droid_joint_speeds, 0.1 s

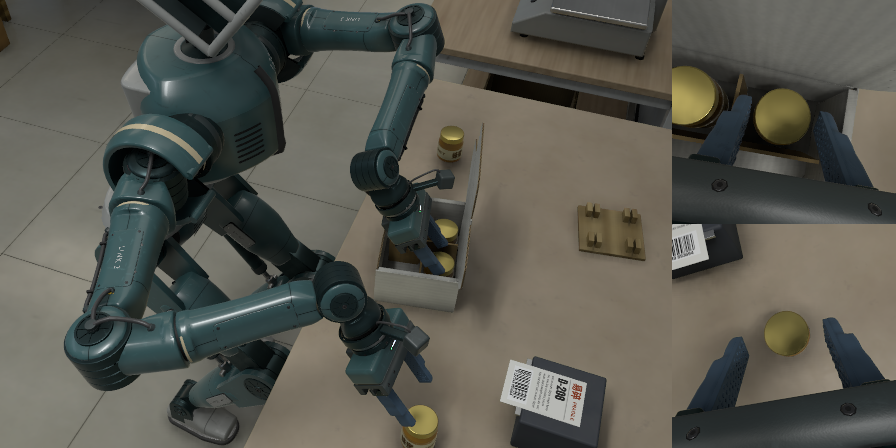R joints 86 75 -75 108 -108 74 38, 520 -387 120, 55 -4 -83, -6 -100 0, 64. L joints 106 -4 -104 90 -108 83 106, 483 -87 83, 56 8 -82, 16 -99 1, 54. Torso joints 246. Base. Camera 584 -908 1001, -23 65 -72, 94 34 1

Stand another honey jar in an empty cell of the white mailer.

[-0.22, -0.10, -0.12, -0.06, -0.30, -0.24, 0.11, 0.42, 0.26, 0.02, 0.20, 0.10, 0.25, 0.18, -0.03, 0.51, -0.001, 0.000, 0.000, 0.00]
